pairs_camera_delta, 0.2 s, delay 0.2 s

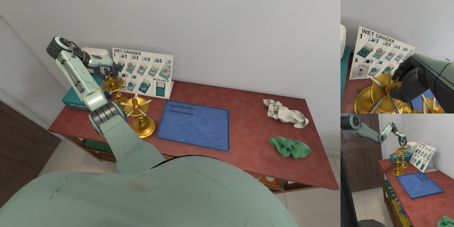R -335 -204 803, 2 53 85, 76 -56 33, 24, tips 19 32 149, 31 73 149, 7 78 150, -14 51 67. Base. Head 28 57. Camera 844, 0 -55 -84

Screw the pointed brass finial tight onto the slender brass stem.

position x=+0 y=-29 z=-45 rotation rx=-0.2 ry=+0.0 rz=+0.0 grip=+16 thumb thumb_x=+0 thumb_y=-8 thumb_z=-1 index index_x=+0 index_y=+13 index_z=+1 middle middle_x=+1 middle_y=+11 middle_z=+0 ring ring_x=+0 ring_y=-1 ring_z=+6
